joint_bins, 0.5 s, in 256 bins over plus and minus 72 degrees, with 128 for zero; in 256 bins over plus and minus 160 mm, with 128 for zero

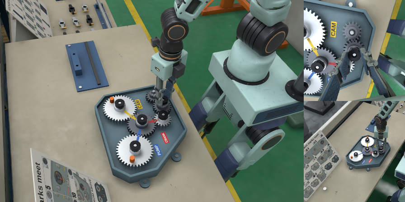R joints -12 9 -20 145 6 26 -127, 299 -32 101, 0 0 -100, -91 -41 1, 31. Torso joints 405. Base. Camera 605 551 828, -27 -60 -75, -94 34 7

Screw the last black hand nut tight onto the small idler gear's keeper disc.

128 128 128 128 128 128 128 34 128 128 128 128
